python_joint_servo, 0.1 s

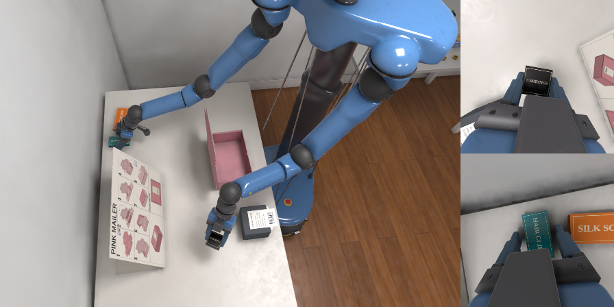R joints 38 32 45 -5 -46 9, 576 -619 801, 36 -36 -86, -70 -71 0, 72. L joints -22 29 71 -18 -75 37, 680 52 915, 49 13 -86, 26 -97 0, 53. Torso joints 724. Base. Camera 967 260 2180, -42 -27 -87, -62 79 5
right.servo_j([0.662, 0.560, 0.784, -0.084, -0.810, 0.155])
right.gripper.move(0.072)
left.servo_j([-0.376, 0.502, 1.243, -0.321, -1.311, 0.653])
left.gripper.move(0.053)
torso.move(0.724)
base.move(0.000, 0.000, 0.000)

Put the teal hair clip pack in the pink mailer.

right.gripper.move(0.047)
left.gripper.move(0.049)
